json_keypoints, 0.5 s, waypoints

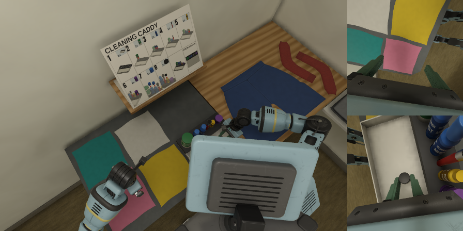R 375 -324 66, 2 41 -91, 100 -4 0, 27. L 436 202 285, 0 0 -100, -100 0 0, 110. Base. Camera 259 123 1210, 32 -24 -92, -60 -80 0
{"right": {"points": [373.1, -373.8, 175.7, 351.7, -323.4, 66.4, 398.4, -325.0, 66.5]}, "left": {"points": [435.5, 201.3, 404.7, 370.6, 201.8, 284.6, 500.6, 201.5, 284.8]}, "base": [0.0, 0.0, 0.000]}

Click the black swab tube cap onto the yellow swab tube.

{"right": {"points": [369.5, -372.4, 140.4, 361.5, -321.3, 31.6, 381.5, -322.0, 31.7]}, "left": {"points": [435.5, 201.2, 404.6, 370.7, 201.8, 284.5, 500.7, 201.5, 284.7]}}
